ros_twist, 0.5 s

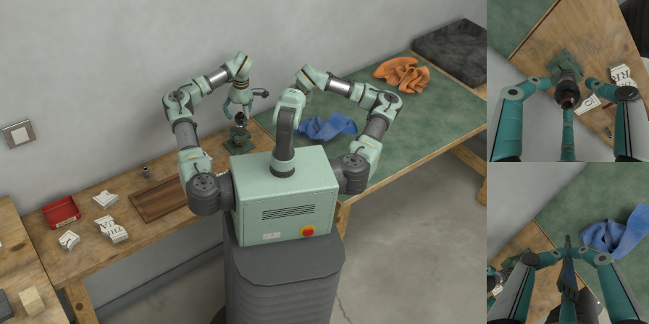R 572 -192 177, 46 3 -89, -66 -65 -37, 7, tips 0 -11 146, 10 6 146, -10 6 146. L 559 18 162, 0 0 -100, -98 -22 0, 61, tips 0 39 147, 33 -19 147, -33 -19 147. Base. Camera -965 295 1478, 69 -13 -71, -18 -98 0

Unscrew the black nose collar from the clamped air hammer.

right_twist: {linear: {x: 0.000, y: 0.000, z: 0.000}, angular: {x: 0.00, y: 0.00, z: 0.00}}
right_gripper: {position: 0.000}
right_thumb: {thumb_x: 0.000, thumb_y: 0.000, thumb_z: 0.000}
right_index: {index_x: 0.000, index_y: 0.000, index_z: 0.000}
right_middle: {middle_x: 0.000, middle_y: 0.000, middle_z: 0.000}
left_twist: {linear: {x: 0.003, y: 0.002, z: -0.007}, angular: {x: 0.00, y: 0.00, z: 0.04}}
left_gripper: {position: 0.040}
left_thumb: {thumb_x: 0.000, thumb_y: -0.022, thumb_z: 0.000}
left_index: {index_x: -0.020, index_y: 0.011, index_z: 0.000}
left_middle: {middle_x: 0.020, middle_y: 0.011, middle_z: 0.000}
cmd_vel: {linear: {x: 0.000, y: 0.000}, angular: {z: 0.000}}
